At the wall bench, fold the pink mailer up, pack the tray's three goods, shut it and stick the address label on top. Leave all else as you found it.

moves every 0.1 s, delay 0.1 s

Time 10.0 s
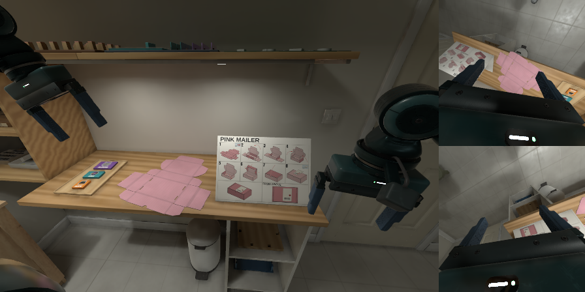C527 R565570304502600506405500530110e621537257 L423539336537593505407537508110e379521270 E518527

L529529495496505486500
L541530495495507486500e499550522
Re499501500 L551528494494508488500e507549528
L553524494494508492500e513541533
L548522497494507497500e517532533
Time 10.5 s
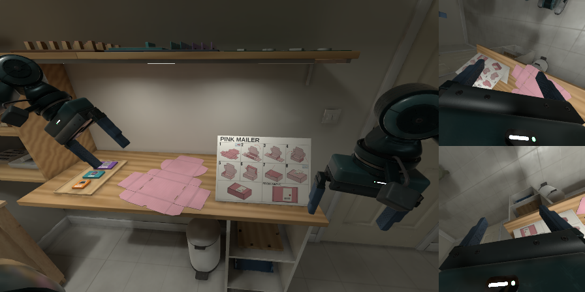C528 R565570304502600506405500530110e621537257 L439554333559581494420559512110e377546278 E518527

L543523499494504503500e519522532
L541521499495503506500e523514534
L542517498497504509500e526510535
L541514496499505510500e526502533
L540511495501505511500e528496532
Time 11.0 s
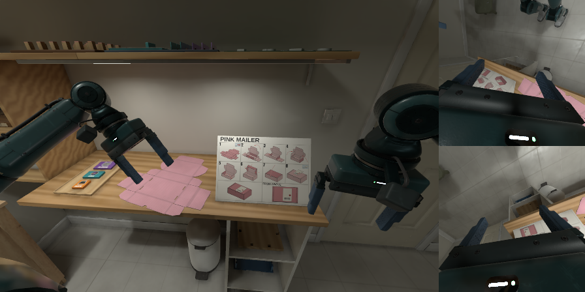C528 R565570304502600506405500530110e621537257 L463565331553583481418556514110e388558296 E518527

L537508494503504512500e527491529
L535506493505504513500e529487528
L531505493506503513500e529484525
L527504494507503512500e525481520
L522503495508502512500e523479517
